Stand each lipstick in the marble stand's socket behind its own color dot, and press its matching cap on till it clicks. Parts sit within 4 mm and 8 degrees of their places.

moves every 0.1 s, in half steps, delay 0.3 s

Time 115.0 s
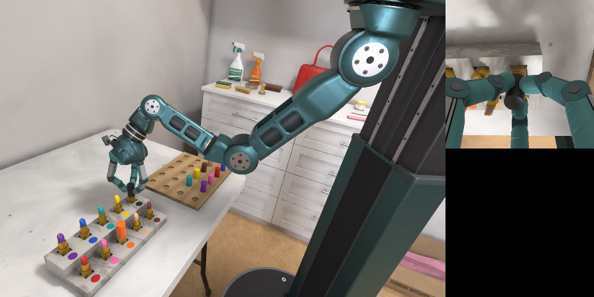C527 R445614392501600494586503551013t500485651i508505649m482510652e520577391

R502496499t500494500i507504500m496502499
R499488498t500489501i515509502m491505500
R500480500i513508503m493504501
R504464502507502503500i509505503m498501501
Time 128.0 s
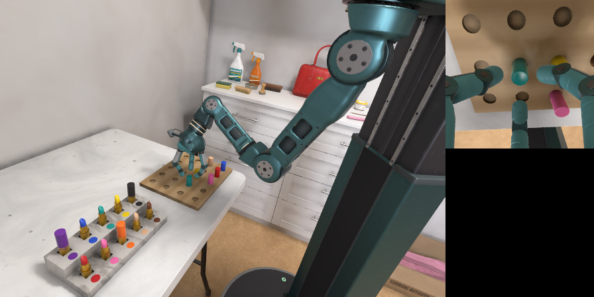C527 R484620431500600500586500551042t500471652i525515653m474515652e546587400

R500526500501500502500t500505500i495497500m504498500
R500514500t500505500i495497500m504498500
Rt500505500i495497500m504498500
Rt500505500i495497499m504498500
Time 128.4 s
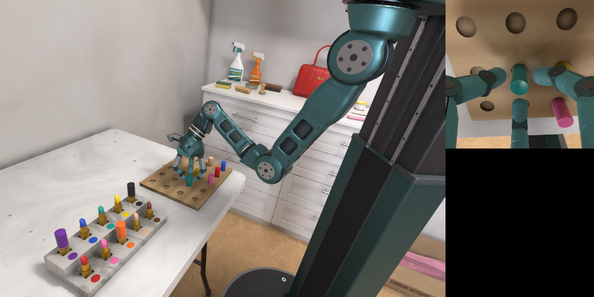C527 R484626431500600499586500551033t500476652i521512653m478513652e547588400

Rt500505500i495497499m504498500
Rt500505500i495497500m504497500
Rt500501500i499499500m501499500
Rt500509495i487493492m513492493
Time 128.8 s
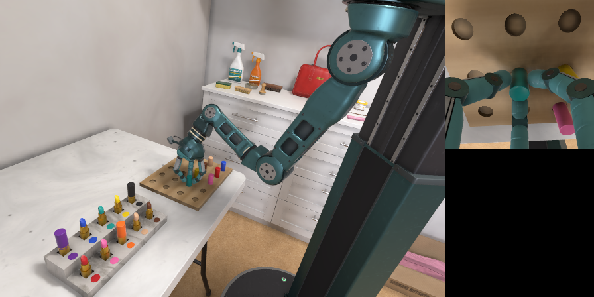C527 R484627431500600500586500551021t500482652i515509653m482510652e548588399

R500498500t500519488i476486482m525486483
R500482500t500525484i469482475m532482475
R497462495m531482476
R482442478t500522487i471483477
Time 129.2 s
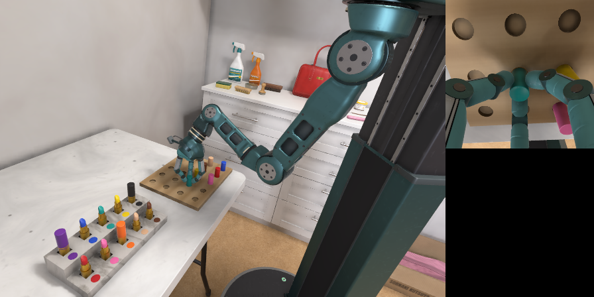C527 R484627431500600500586500551016t500484652i513508653m484509653e548588399

R469432459t500522487
R453436440
R441450426
R437460420
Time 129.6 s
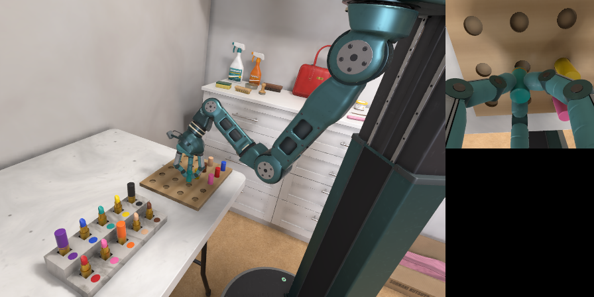C527 R482620429500600500586500551014t500487651i512507651m484509652e545587400

R435466418
R435468418
R435468418
R435468418
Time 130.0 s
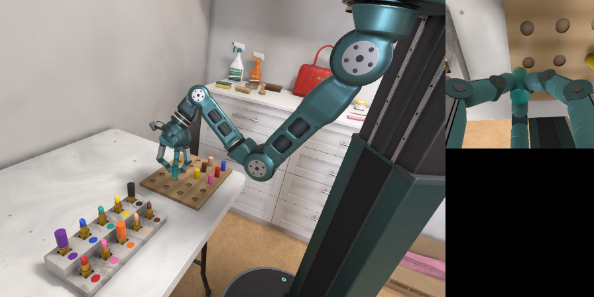C527 R471608414500600500586500551014t500486651i512507651m485509652e536585397

R435468418
R435468418
R437468417
R437474417
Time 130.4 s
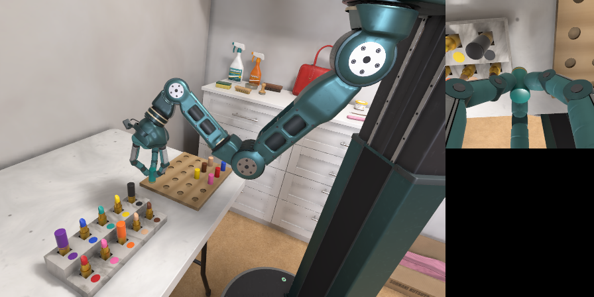C527 R457602396500600500586500551014t500486651i512507651m485509652e525580392

R439486420
R450506435
R462526453i470484477
R480532475i470484477m532483476
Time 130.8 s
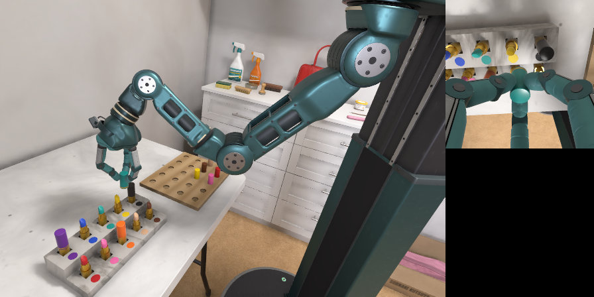C527 R443595379500600500586500551014t500486651i512507651m485509652e514572384

R493528493i470484477m532483476
R500516500i470484477m532483476
Ri470484477m532483476
R500500500i470484477m532483476
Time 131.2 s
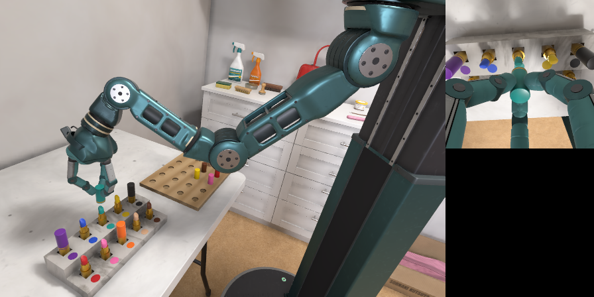C527 R434599368500600500586500551014t500486651i512507651m485509652e510568378

Ri470484477m532483476
Ri470485477m532483476
R497504502501500494500t500521488i470485477m532483476
R494508502500500490500i470485477m532483476
R494506502500500493500i470485477m532483476
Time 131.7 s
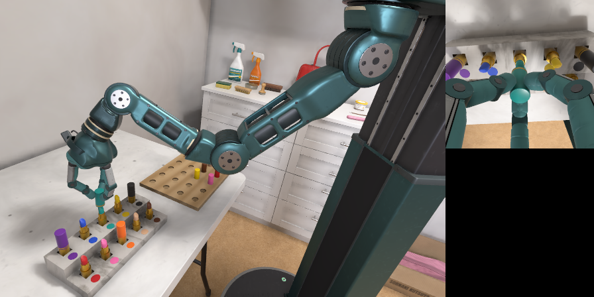C527 R434601368500600500586500551014t500486651i512507651m485509652e510569378

R498508501i470485477m532483476
R500514500i470485477m532483476
R502522499i470485477m532483476
R500526500i470485477m532483476
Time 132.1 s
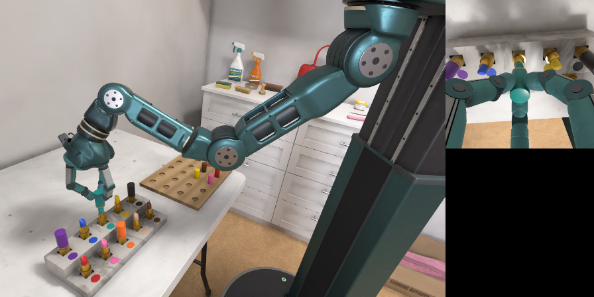C527 R434602368505600500586496551014t500486651i512507651m485509652e508567378

R500528500i470485477m532483476
R500528500i470485477m532483476
R500528500i469485477m532483476
R500528500i469485477m532483476
